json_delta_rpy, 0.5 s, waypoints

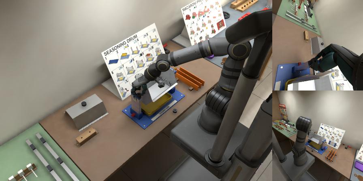R 378 200 192, 1 0 -100, 68 74 0, 8, tips 13 25 104, 14 54 106, 6 36 54. Base. Camera -241 804 1116, 50 -48 -72, -69 -72 -1

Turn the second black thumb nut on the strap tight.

{"arm": {"position": {"x": -1.0, "y": 0.6, "z": -5.1}, "rotation": {"roll": 0.1, "pitch": 0.6, "yaw": -62.2}, "grip": 0.00, "thumb": {"thumb_x": 2.5, "thumb_y": 13.3, "thumb_z": -4.1}, "index": {"index_x": 1.2, "index_y": -12.2, "index_z": -3.7}, "middle": {"middle_x": 0.0, "middle_y": 0.5, "middle_z": -0.4}}}
